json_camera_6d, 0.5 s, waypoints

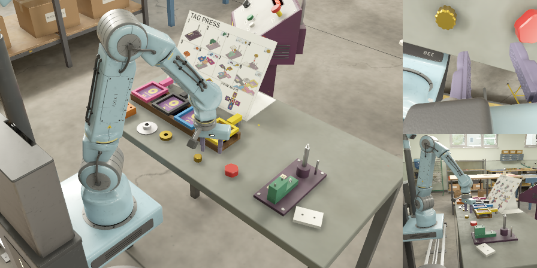R 11 42 1356, 0 78 62, 98 11 -15, 42. Base. Camera 952, 0 -79 -62
{"arm": {"position": [0.011, 0.042, 1.356], "rotation": [0.187, -0.612, 0.769, 0.982, 0.113, -0.149], "gripper": 0.042}, "base": [0.000, 0.000, 0.000]}

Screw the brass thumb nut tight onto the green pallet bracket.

{"arm": {"position": [-0.033, 0.050, 1.398], "rotation": [0.038, -0.620, 0.783, 0.999, 0.026, -0.028], "gripper": 0.042}, "base": [0.000, 0.001, 0.000]}
